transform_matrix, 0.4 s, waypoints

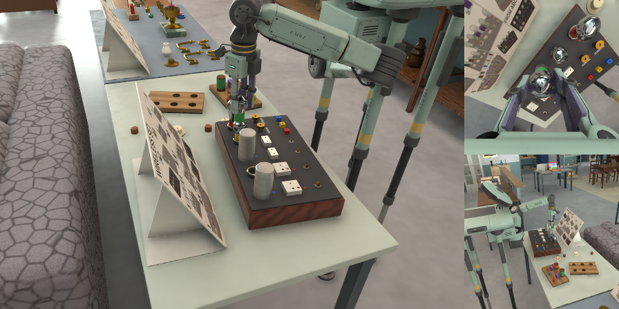R 622 196 238, 0 -1 -100, -84 -55 1, 41. Base. Camera 960 1015 727, -29 -75 -60, -94 34 3
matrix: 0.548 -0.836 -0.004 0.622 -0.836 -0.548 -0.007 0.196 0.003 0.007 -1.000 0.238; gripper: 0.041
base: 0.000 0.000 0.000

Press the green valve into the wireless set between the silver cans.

matrix: 0.549 -0.836 -0.004 0.614 -0.836 -0.549 -0.001 0.291 -0.002 0.004 -1.000 0.209; gripper: 0.031
